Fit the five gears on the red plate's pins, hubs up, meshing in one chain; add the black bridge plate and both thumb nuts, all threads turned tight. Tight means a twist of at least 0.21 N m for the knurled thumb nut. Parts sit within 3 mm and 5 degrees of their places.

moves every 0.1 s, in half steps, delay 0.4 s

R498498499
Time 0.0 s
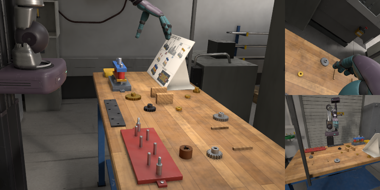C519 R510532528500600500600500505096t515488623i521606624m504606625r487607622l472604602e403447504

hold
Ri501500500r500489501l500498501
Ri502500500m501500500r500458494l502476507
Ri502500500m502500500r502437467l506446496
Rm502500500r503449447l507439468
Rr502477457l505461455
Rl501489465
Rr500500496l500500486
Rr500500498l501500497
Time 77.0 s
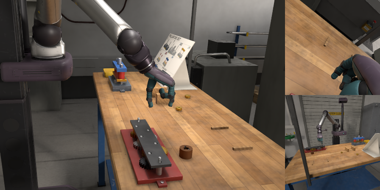C519 R519583479500600500598500518025t516519624i516575625m506544573r490540565l479540559e430473492

R551500638
R553504637500498500500
R551512636
R549528626498498499500
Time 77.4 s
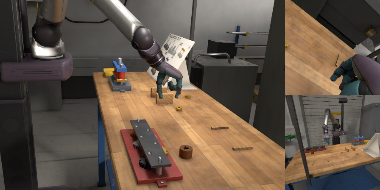C519 R529583502500600500598500519030t515516624i515578625m506543575r490540566l479539560e440470503

R542550612
R531564586
R517568550
R506554521
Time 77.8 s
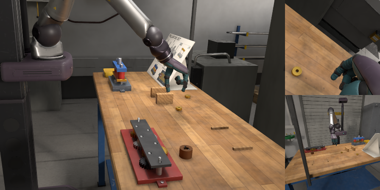C519 R538584526500600500598500521031t515515624i515578625m506544575r490540566l479539560e451470517

hold
R499512502
hold
hold
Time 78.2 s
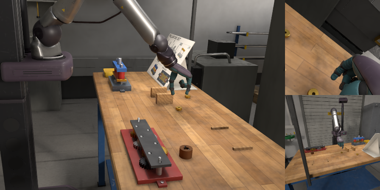C519 R543595539500600499598500521031t515515624i515578625m506544575r490540566l479539560e461476522

hold
R497520500t500506500i500495500
R496540499
R496554499t500506500i500495500
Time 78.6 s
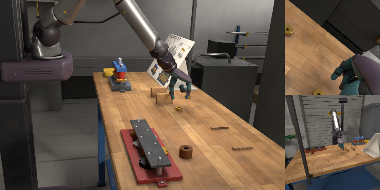C519 R544598540500600500598500521031t515515624i515578625m506544575r490540566l479539560e462478522

R498552499t500505500i500495500
R498542499t500504500i500495500
R497532500t500504500i500495500
R497520500t500504500i500495500
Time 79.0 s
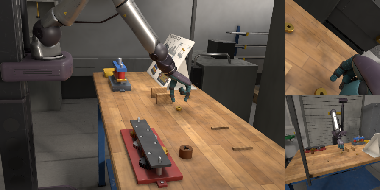C519 R543602540500600500598500521024t515520625i515574625m506544575r490540566l479539560e463480520

Rt500505500i500495500
Rt500505500i500495500
Rt499501500i499499500
Rt500506498i500494498m500500499r500500499l500500499
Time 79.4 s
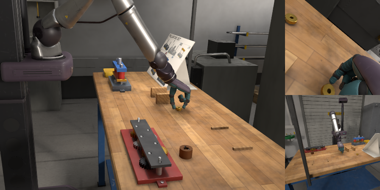C519 R543610539500600500598500521016t515525625i516568626m506544575r490540566l479539560e467486517

Rt500511497i501489497m500500497r500500497l500500497
Rt501515496i502485496l501500497
R498498499i502486496m500500497r500500497
Rt501515496i502486496m500500497r500500497l501501498
Rm500500497l501500498
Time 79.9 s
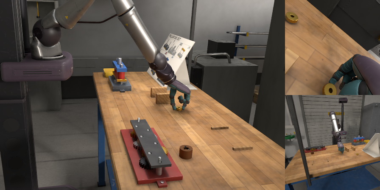C519 R543610540500600500598500521013t515527625i515566626m506544575r490540566l479539560e467487517

Rt502515496m500500497r500500497l500500498
Rm500500497r500500497l500500498
R499492502
R499480502m500500497r500501497l500501498
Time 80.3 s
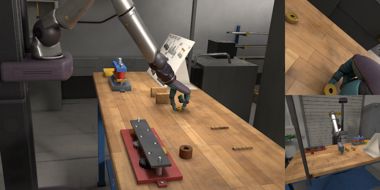C519 R543610539500600500598500521011t515528624i515565625m506544570r490540562l479540556e467487517

R497458500
R497432500m500500497l500501498
R495406488
R491388468m500501498r499501499l500501499
